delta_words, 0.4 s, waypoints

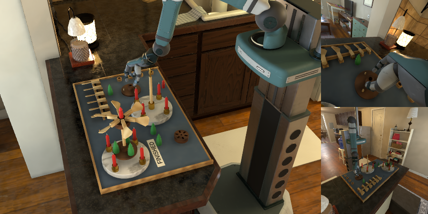R -153 1027 1400, -25 93 -28, -74 0 67, 21, tips 15 22 124, 15 72 125, 7 43 74. Base. Camera 2008, -1 65 76, 100 1 0

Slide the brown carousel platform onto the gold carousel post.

R down 15 away 1 tipaway 0 close 1t500502500i500499500m500500500 B500500500
